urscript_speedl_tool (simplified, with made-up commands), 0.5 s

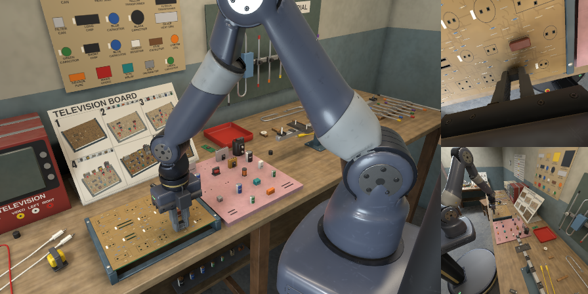R -120 525 586, 0 100 0, 82 0 57, 17. Base. Camera 564, -2 47 88, 100 4 0

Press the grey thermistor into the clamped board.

speedl(in_tool([-0.001, -0.001, 0.000, 0.00, 0.00, 0.00]), a=5)
rq_move(191)
set_base([0.000, 0.000, 0.000])
